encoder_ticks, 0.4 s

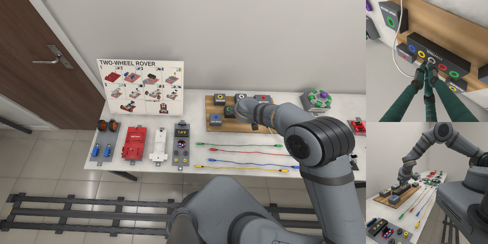R joints 53 -118 57 83 -80 37 6, 526 316 94, 63 16 -76, -72 -26 -65, 9. Torso joints 767. Base. Camera -19 214 781, 31 34 -89, 74 -68 0
2650,710,2693,2994,1139,2472,2113,9,767,0,0,2048

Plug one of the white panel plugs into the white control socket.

2650,714,2714,2984,1136,2460,2123,0,767,0,0,2048
